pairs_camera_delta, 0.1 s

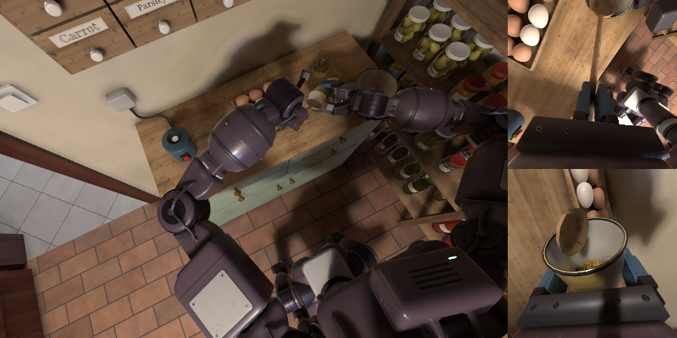R 254 -258 811, -60 -37 71, -21 -78 -58, 80. L 111 -147 682, 25 7 97, 75 61 -24, 11. Camera 810, -6 -31 -95

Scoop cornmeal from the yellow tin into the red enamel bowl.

R: position x=+0 y=+0 z=+0 rotation rx=+0.1 ry=+0.0 rz=+0.0 grip=-8 | L: position x=+7 y=-1 z=-2 rotation rx=-0.9 ry=-0.8 rz=+0.3 grip=-11
